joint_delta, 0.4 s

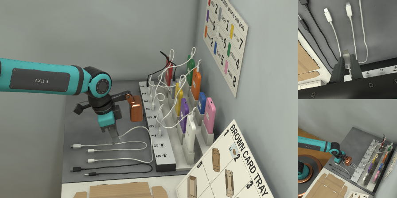R joints 5 -7 120 -10 53 36, 607 -78 83, 23 -16 -96, 59 81 0, 15. Base. Camera -73 -940 976, 57 60 -56, 74 -67 3

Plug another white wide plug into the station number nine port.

R500496521310337631485 B500500500
